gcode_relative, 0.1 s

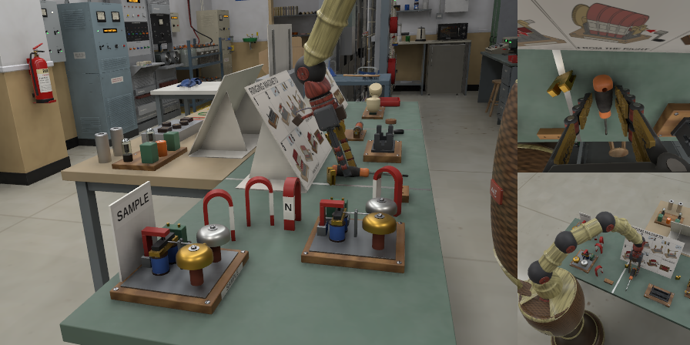R 466 -401 29, -34 0 -94, -2 -100 1, 43. Base. Camera 444 798 400, 21 -93 -31, -98 -20 -5

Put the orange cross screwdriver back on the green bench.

G91 G1 X0.2 Y0.2 Z11.6
